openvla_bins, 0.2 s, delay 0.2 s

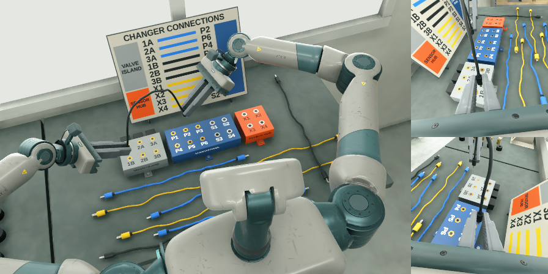R -60 -85 1233, -63 71 31, -49 -68 54, 13. L -237 34 1147, 66 -3 75, 61 61 -51, 13. Base. Camera 1053, -4 -60 -80

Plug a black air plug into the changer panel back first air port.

122 133 129 127 127 130 0 134 127 134 128 128 128 0 128 128 128
